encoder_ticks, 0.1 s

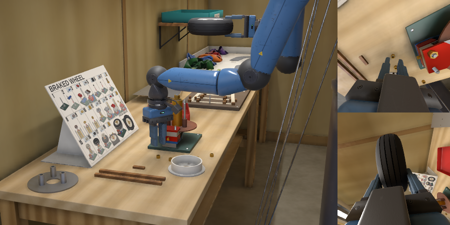R joints 84 -8 124 89 -87 26, 334 -493 402, 100 5 0, 0 0 -100, 68. L joints -12 13 77 0 -90 -30, 509 124 60, 0 0 -100, -67 -74 0, 23. Torso joints 818. Camera 179 1456 556, 21 -94 -28, -98 -21 -1
3003,1959,3456,3055,1055,2342,68,1911,2199,2928,2046,1019,1708,23,818

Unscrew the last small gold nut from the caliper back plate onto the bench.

3004,1955,3452,3072,1062,2332,58,1902,2197,2976,2047,975,1454,23,818
